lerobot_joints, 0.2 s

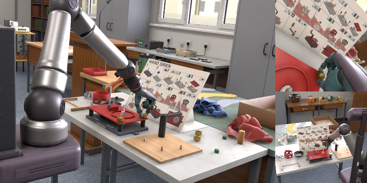R joints -49 33 -39 106 22 13 6, 571 143 60, 1 0 -100, 100 -7 1, 8, tips 8 32 123, 17 66 125, 6 44 64, -9 41 57, -21 40 52. Torso joints 590. Base. Camera -333 -917 489, 61 75 -23, 78 -62 8
{"j1.pos": -49.3, "j2.pos": 32.6, "j3.pos": -38.9, "j4.pos": 105.7, "j5.pos": 21.7, "j6.pos": 13.3, "j7.pos": 5.5, "grip.pos": 8, "thumb_x.pos": 7.6, "thumb_y.pos": 31.6, "thumb_z.pos": 122.7, "index_x.pos": 17.1, "index_y.pos": 65.8, "index_z.pos": 124.7, "middle_x.pos": 6.2, "middle_y.pos": 43.6, "middle_z.pos": 64.1, "ring_x.pos": -9.4, "ring_y.pos": 40.9, "ring_z.pos": 57.1, "little_x.pos": -21.3, "little_y.pos": 40.3, "little_z.pos": 52.0, "t1.pos": 590.0, "forward.pos": 0.0, "left.pos": 0.0, "turn_left.pos": 0.0}

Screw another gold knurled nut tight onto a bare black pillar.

{"j1.pos": -54.9, "j2.pos": 35.5, "j3.pos": -45.6, "j4.pos": 104.8, "j5.pos": 21.7, "j6.pos": 15.8, "j7.pos": 11.5, "grip.pos": 0, "thumb_x.pos": 25.2, "thumb_y.pos": 77.6, "thumb_z.pos": 94.8, "index_x.pos": 26.2, "index_y.pos": 16.2, "index_z.pos": 92.8, "middle_x.pos": 6.2, "middle_y.pos": 44.0, "middle_z.pos": 63.3, "ring_x.pos": -9.9, "ring_y.pos": 41.3, "ring_z.pos": 56.8, "little_x.pos": -20.9, "little_y.pos": 40.2, "little_z.pos": 51.9, "t1.pos": 590.1, "forward.pos": 0.0, "left.pos": 0.0, "turn_left.pos": 0.0}
